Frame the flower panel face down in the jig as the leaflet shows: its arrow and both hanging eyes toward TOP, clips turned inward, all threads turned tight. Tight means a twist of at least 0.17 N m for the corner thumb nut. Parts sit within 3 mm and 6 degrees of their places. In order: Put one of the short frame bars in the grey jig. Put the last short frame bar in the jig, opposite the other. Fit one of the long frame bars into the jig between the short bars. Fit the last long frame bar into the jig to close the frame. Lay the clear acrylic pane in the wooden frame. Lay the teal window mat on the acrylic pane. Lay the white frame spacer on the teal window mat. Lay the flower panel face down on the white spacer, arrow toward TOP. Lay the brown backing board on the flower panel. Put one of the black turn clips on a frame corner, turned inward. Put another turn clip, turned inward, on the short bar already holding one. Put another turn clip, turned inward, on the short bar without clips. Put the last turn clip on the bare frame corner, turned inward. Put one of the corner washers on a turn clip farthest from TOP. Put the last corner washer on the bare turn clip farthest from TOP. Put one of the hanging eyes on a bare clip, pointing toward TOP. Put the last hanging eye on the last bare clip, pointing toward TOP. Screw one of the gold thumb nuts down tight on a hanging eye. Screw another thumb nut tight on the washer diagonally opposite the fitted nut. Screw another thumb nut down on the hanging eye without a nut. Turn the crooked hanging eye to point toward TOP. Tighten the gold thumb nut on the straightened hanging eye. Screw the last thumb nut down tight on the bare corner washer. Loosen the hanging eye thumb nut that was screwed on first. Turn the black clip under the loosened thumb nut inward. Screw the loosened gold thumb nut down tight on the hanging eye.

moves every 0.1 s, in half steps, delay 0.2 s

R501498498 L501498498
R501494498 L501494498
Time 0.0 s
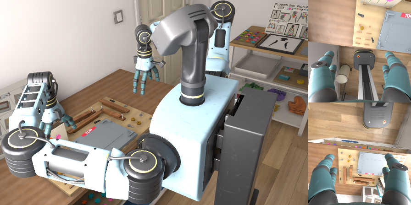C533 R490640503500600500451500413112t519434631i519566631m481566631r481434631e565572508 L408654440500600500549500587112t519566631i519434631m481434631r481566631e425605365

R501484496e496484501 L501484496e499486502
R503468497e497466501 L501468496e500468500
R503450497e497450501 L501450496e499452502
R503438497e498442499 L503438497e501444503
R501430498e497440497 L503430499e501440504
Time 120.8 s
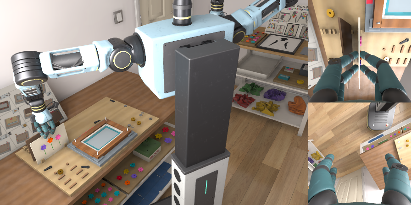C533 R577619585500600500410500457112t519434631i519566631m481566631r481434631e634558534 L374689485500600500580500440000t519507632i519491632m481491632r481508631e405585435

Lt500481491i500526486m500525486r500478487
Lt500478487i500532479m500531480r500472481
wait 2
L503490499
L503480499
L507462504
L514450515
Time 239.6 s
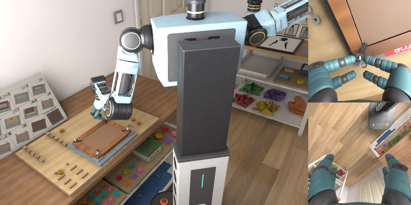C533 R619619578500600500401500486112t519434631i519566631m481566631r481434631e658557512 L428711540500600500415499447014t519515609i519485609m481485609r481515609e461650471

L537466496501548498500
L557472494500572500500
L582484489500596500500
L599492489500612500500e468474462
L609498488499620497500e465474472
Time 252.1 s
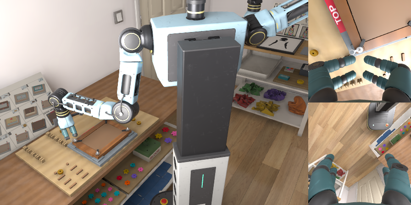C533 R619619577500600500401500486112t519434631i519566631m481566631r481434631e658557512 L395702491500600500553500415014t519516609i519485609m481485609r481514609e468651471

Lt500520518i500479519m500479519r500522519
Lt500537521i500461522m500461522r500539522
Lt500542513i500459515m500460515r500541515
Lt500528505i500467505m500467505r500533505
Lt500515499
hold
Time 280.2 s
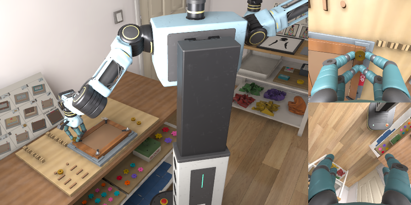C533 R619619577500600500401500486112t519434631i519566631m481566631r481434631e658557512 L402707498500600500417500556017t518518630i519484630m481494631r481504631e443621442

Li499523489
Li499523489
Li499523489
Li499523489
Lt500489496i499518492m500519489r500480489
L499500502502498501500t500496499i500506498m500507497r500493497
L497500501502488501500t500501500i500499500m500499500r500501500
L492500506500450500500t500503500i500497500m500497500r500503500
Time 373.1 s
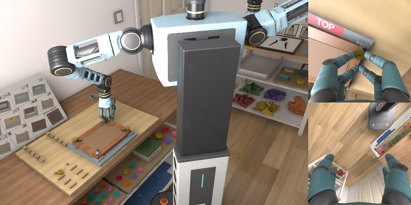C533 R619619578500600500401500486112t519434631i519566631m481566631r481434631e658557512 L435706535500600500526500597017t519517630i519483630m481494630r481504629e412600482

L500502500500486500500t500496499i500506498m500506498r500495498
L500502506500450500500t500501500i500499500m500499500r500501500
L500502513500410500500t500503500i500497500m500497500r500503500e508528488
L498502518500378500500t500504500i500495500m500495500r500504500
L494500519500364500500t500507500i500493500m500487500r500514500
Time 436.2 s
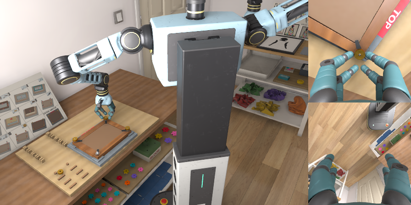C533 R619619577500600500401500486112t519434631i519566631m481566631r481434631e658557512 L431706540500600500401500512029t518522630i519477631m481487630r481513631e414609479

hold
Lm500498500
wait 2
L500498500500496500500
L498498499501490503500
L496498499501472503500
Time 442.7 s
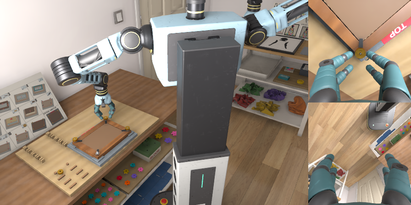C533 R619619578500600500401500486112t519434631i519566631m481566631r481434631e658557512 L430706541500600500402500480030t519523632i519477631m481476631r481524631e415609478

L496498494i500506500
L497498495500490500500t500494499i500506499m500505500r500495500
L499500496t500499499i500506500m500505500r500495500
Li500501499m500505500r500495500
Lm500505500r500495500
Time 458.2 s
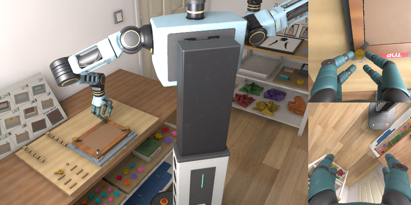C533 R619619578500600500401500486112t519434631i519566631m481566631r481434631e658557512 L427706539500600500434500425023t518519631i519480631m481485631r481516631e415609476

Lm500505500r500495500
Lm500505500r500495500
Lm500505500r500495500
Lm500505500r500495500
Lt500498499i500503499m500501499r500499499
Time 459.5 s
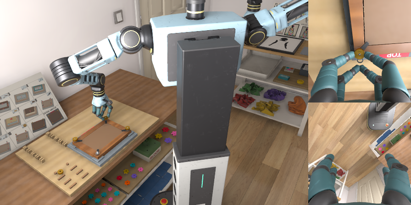C533 R619619578500600500401500486112t519434631i519566631m481566631r481434631e658557512 L427706539500600500434500425018t518516630i519482631m481495630r481505630e415609476

L504498499500520500500
L504498501500532500500
L506498502500536500500
L506498502500536500500
L506498502500534500500
L504498501500526500500
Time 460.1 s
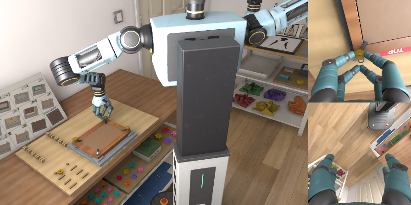C533 R619619578500600500401500486112t519434631i519566631m481566631r481434631e658557512 L427706540500600500423500436017t519516630i519483631m481495630r481505630e415609477

L502498501500516500500
L501498498
hold
hold
L501498498500502500500
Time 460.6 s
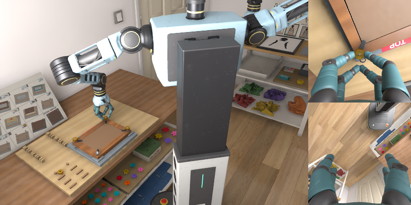C533 R619619578500600500401500486112t519434631i519566631m481566631r481434631e658557512 L428706540500600500413500450017t519516630i519483631m481495630r481505630e415609478

L503498499500510500500
L503498499500518500500
L504498499500524500500
L504498501500526500500
L502498501500520500500
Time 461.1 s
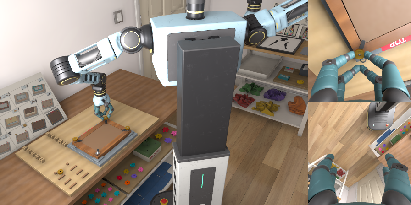C533 R619619578500600500401500486112t519434631i519566631m481566631r481434631e658557512 L428706540500600500410500456017t519516630i519483631m481495630r481505630e415608478

hold
L501498498
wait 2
Lt499491497i500515494m500513493r500487493
Lt500499500i500499500m500501500r500501500
Lt500502500i500498500m500498500r500502500
Lt500504500i500496500m500496500r500504500
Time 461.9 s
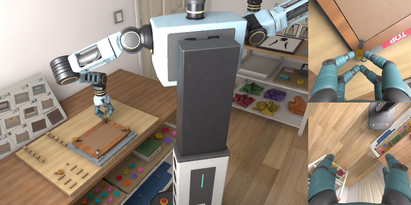C533 R619619578500600500401500486112t519434631i519566631m481566631r481434631e658557512 L428706540500600500406500465017t519516630i519483631m481495630r481505630e414608479

Lt500508500i500494500m500487500r500512500
Lt499508501i500493500m500485501r500514501
Lt499503501i500498500
Lt499499500i500501500m500493500
Lt500498500r500503500
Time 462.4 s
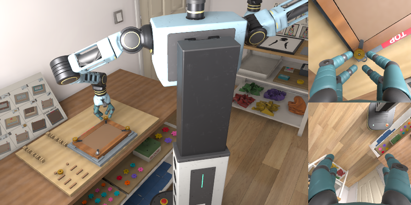C533 R619619578500600500401500486112t519434631i519566631m481566631r481434631e658557512 L428706540500600500406500465032t519524631i519476631m481485631r481516631e414608479

Lm500498500
hold
Lr500501500
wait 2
L501494498
L501486498
L501472498
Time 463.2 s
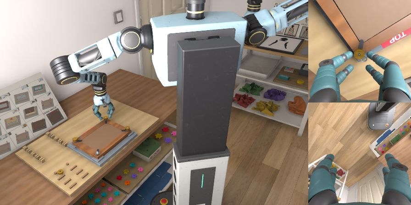C533 R619619578500600500401500486112t519434631i519566631m481566631r481434631e658557512 L428706540500600500406500465030t519523631i519477631m481477631r481523631e414608479

L501458498
L499448497
L501446498
L501454498500500500500
L503466499e494422542
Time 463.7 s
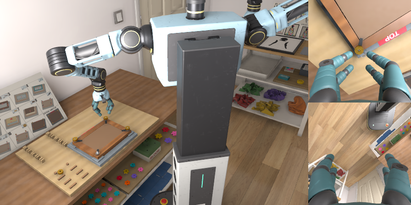C533 R619619578500600500401500486112t519434631i519566631m481566631r481434631e658557512 L428698540500600500406500465030t519523631i519477631m481477631r481523631e412600480

L501480498
hold
hold
hold
hold
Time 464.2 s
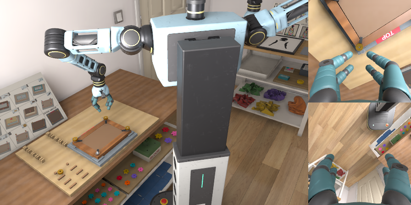C533 R619619578500600500401500486112t519434631i519566631m481566631r481434631e658557512 L428693540500600500406500465030t519523631i519477631m481477631r481523631e410585488

hold
L502498501
L505498504502502501500
L509500509503506499500
L513500517507510498500e503554465
L515500524509512499500
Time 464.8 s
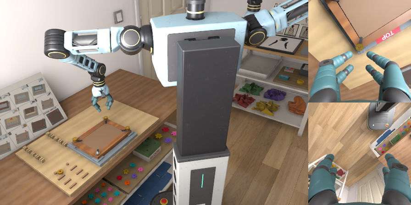C533 R619619578500600500401500486112t519434631i519566631m481566631r481434631e658557512 L429693541500600500406500465030t519523631i519477631m481477631r481523631e410586488

L512496527510510501500e522598440
L507494530509508503500e536618436
L499492523507506504500e553630435
L492492512504500506500e568630440
L487496496501496504500e583624447
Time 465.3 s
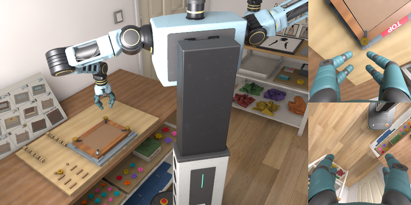C533 R619619578500600500401500486112t519434631i519566631m481566631r481434631e658557512 L431693546500600506404502473030t519523631i519477631m481477631r481523631e413603477

L485500480497490503500e590612458
L490504467491488501500e589596468
L494506462490488499500e581578478
L497506465490490499500e568558487
L501506473492494497500e546538494
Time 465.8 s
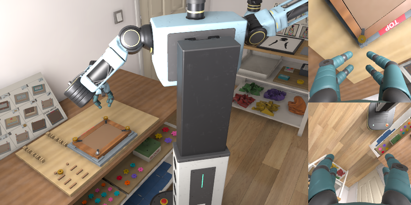C533 R619619578500600500401500486112t519434631i519566631m481566631r481434631e658557512 L429692545499600505405500469030t519523631i519477631m481477631r481523631e430628466

L501504485e524518497
L500502494497498501500
hold
hold
hold
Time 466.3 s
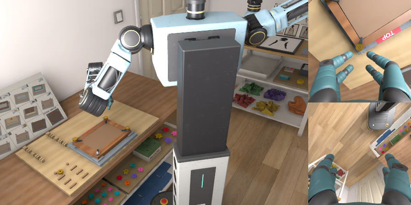C533 R619619578500600500401500486112t519434631i519566631m481566631r481434631e658557512 L428693540500600500406500465030t519523631i519477631m481477631r481523631e439636465

L494500485500498500500t500501500i500499500m500498500r500501500
L485502468500494500500
L470504437500486500500
L458506410500478500500r500501500
L445508387500474500500
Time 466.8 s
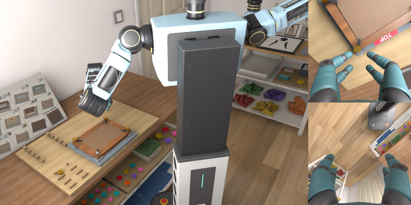C533 R619619578500600500401500486112t519434631i519566631m481566631r481434631e658557512 L427693537500600500407500463032t519524631i519476631m481476631r481524631e440636463

L437508372500470500500e551472416
L433510364500468500500
L432510362499468502500
L432510362497468501500e563486451
L432510362497468501500e562496466
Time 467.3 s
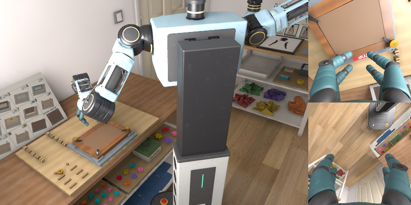C533 R619619577500600500401500486112t519434631i519566631m481566631r481434631e658557512 L415695512501600501417501444032t519524631i519476631m481475631r481524631e448630446

L432510362497466501500e562512485
L434512362499466502500e545510492
L434512362499468502500e525504494
L435514365497468501500
L439518374497470501500
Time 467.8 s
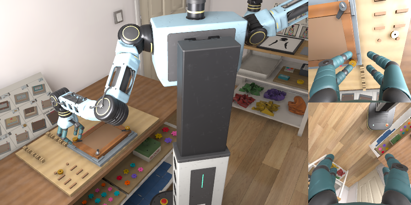C533 R619619577500600500401500486112t519434631i519566631m481566631r481434631e658557512 L400697482500600501433501425032t519524631i519476631m481475631r481524631e461629439

L444528389497474501500
L458542417499480502500
L471552446499486502500
L487550475
L494540492
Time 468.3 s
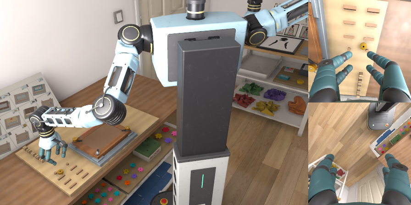C533 R619619577500600500401500486112t519434631i519566631m481566631r481434631e658557512 L388704456500600501450501413032t519524631i519476631m481475631r481524631e459628439

L500524500
hold
hold
hold
hold
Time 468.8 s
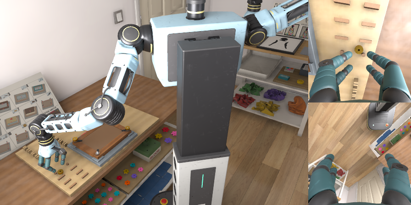C533 R619619577500600500401500486112t519434631i519566631m481566631r481434631e658557512 L387709455500600501451500413032t519524631i519476631m481475631r481524631e458630441

hold
hold
L499500502
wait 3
L500506500
L500514500
L500524500
L501532503
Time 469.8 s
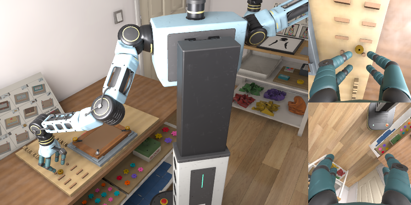C533 R619619577500600500401500486112t519434631i519566631m481566631r481434631e658557512 L387710455500600500451500413032t519524631i519476631m481475631r481524631e458630441

L501532503
L501528503
L500518500
hold
hold
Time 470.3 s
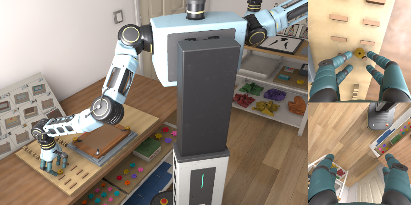C533 R619619577500600500401500486112t519434631i519566631m481566631r481434631e658557512 L387716456500600500451500413032t519524631i519476631m481475631r481524631e457632443

L500500500
Lt500495500i500505500m500505500r500495500
hold
Lt500495500m500505500r500495500
Lt500495500i500505500m500505500r500495500
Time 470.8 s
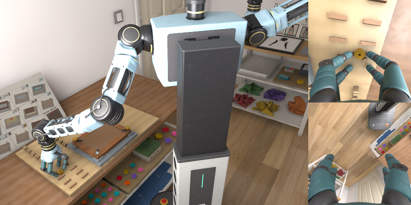C533 R619619577500600500401500486112t519434631i519566631m481566631r481434631e658557512 L387717456500600500451500413031t519523631i519476631m481476631r481524631e457632444

Lt500495500i500505500m500505500r500495500
Lt500499500i500500501m500505500r500495500
Li500499500m500505500r500495500
Lm500505500r500495500
Lm500505500r500495500
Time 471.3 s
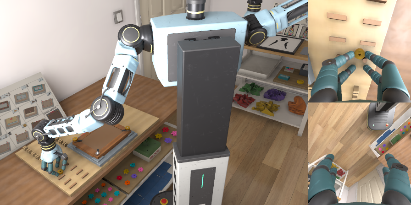C533 R619619577500600500401500486112t519434631i519566631m481566631r481434631e658557512 L387717456500600500451500413021t519518632i519481632m481484631r481516631e457632444

Lm500505500r500495500
Lm500505500r500495500
Lm500505500r500495500
Lm500505500r500495500
Lt500493498i500510497m500508496r500492496
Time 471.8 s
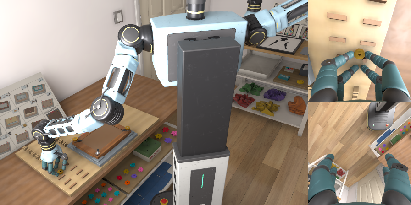C533 R619619577500600500401500486112t519434631i519566631m481566631r481434631e658557512 L387717456500600500451500413022t519519631i519480631m481491631r481509631e457632444

Lt500487495i500520492m500517490r500484490
Lt500483492i500527487m500523485r500477485
Lt500484493i500525488
Li500526489
Li500526488
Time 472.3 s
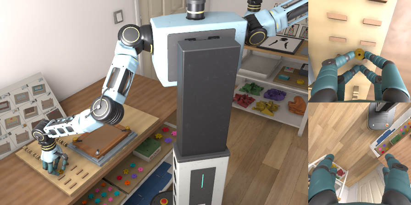C533 R619619577500600500401500486112t519434631i519566631m481566631r481434631e658557512 L387717456500600500451500413017t519516630i519482631m481495630r481505630e457632444

hold
hold
L500494500
L500488500
L500474500
L501460498
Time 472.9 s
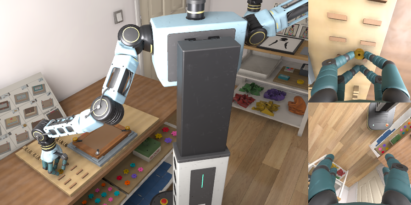C533 R619619577500600500401500486112t519434631i519566631m481566631r481434631e658557512 L387717456500600500451500413017t519515630i519482631m481495630r481505630e457632444

L501440498
L503426499
L502424501e511482480
L502430501e509494491
L500446500e509502499
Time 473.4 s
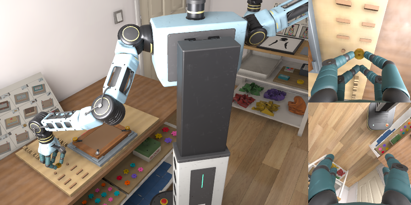C533 R619619577500600500401500486112t519434631i519566631m481566631r481434631e658557512 L387705456499600500451500413017t519515630i519482631m481495630r481505630e459629440

L500462500e505508504
L497480501
hold
L500498500
hold
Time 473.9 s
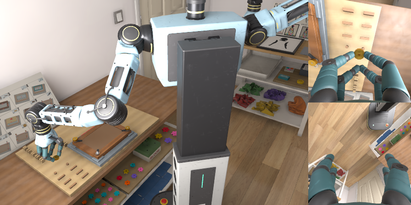C533 R619619577500600500401500486112t519434631i519566631m481566631r481434631e658557512 L387696456500600500451500413017t519515630i519482631m481495630r481505630e461629439

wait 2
B500500507
B499501520
B499502534
B499502547
B498503558
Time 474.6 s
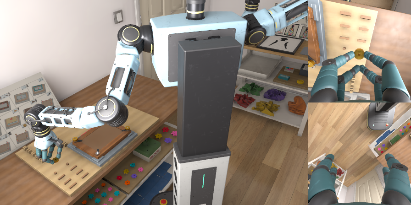C533 R615619580500600500402500482112t519434631i519566631m481566631r481434631e657557515 L388695450500600500454500411017t519515630i519482631m481495630r481505630e462629437

B497503568
B497503574
B498503577
B498504577
B498504574
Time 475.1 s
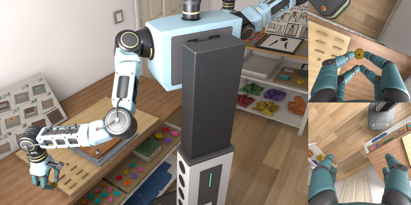C533 R589619593500600500408500460112t519434631i519566631m481566631r481434631e646557538 L398696415500600500476500403017t519515630i519482631m481495630r481505630e472629420

B497503569
B498502561
B498502550
B499502538
B499501524
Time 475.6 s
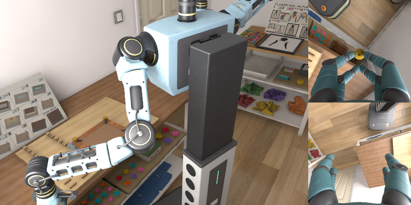C533 R558619600500600500421500439112t519434631i519566631m481566631r481434631e626557562 L417696380500600500500500400017t519515630i519482631m481495630r481505630e488629403

hold
hold
hold
hold
hold
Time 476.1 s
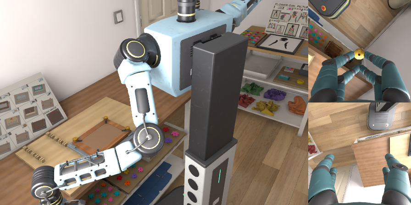C533 R551619601500600500425500434112t519434631i519566631m481566631r481434631e619557568 L423696373499600500506500400017t519515630i519482631m481495630r481505630e494629399

hold
Le500492494
Lt500486495i500527487e501478484
Le502468475
L501500511500494500500
L504500525500484500500e511512510
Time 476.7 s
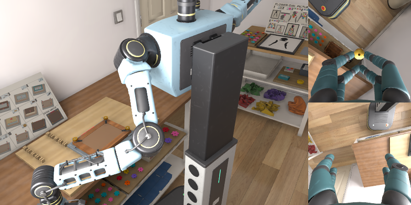C533 R551619601500600500424500434112t519434631i519566631m481566631r481434631e619557567 L422696373500600500506500400017t519516630i519482631m481495630r481505630e494627398

L508502553500464500500t499484494e520544540
L512504584502444501500e527556558
L517504615502426501500e532558568
L518506635501414498500e535552571
L519506645501406498500e532550574
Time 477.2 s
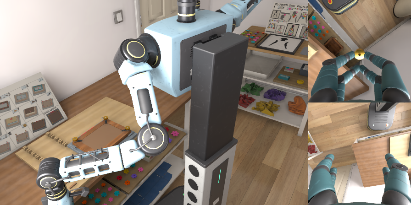C533 R551619601500600500424500434112t519434631i519566631m481566631r481434631e619557567 L424696383499600500529500404017t518516631i519483631m481495630r481505630e497630401

L520508650501402498500
L520508650502402501500
L520506650502402501500
L518506649503402499500e518534597
L518506649503402499500e516518566
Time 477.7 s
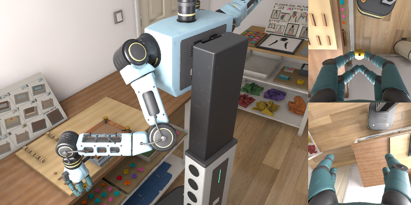C533 R551619601500600500425500434112t519434631i519566631m481566631r481434631e619557567 L428697415499600499585500447017t518516631i519483631m481495630r481505630e504642419

L518506647503402499500e511508537
L521506646502402501500e505506523
L520508637502408501500e498508518
L518510624503418499500e491508516
L513508595503436499500e487508513
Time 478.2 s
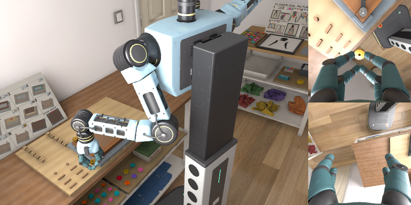C533 R551619601500600500425500434112t519434631i519566631m481566631r481434631e619557567 L432699448500600499598501518017t518516631i519483631m481495630r481505630e507646433

L510508565503456499500e491506509
L506506534502476501500e496504505
L504504514
hold
L501500498
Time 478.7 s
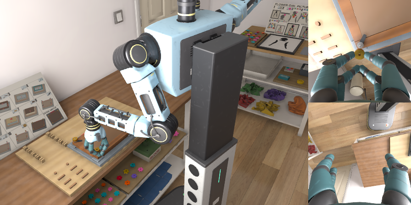C533 R551619601500600500425500434112t519434631i519566631m481566631r481434631e619557567 L435700465500600499584501554017t518516631i519483631m481495630r481505630e505648436

L499500497503500499500
hold
hold
hold
Lt501484494i499526488
